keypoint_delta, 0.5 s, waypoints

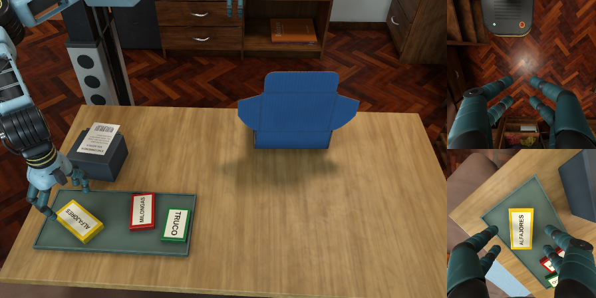R -376 705 525, 0 100 1, 62 -1 79, 72, tips 18 -44 131, 19 44 131, -19 44 131, -19 -44 131. L 27 672 1317, 0 100 0, 6 0 100, 25, tips 19 20 131, 19 -21 130, -19 -22 130, -19 21 131. Base. Camera 802, -2 73 69, 100 2 0

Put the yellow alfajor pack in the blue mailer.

R501500500500499499499500499t500500500i500500500m500501501r500500500 L499500500502500505502500496t500502500i500498501m500500501r500502501 B500500500
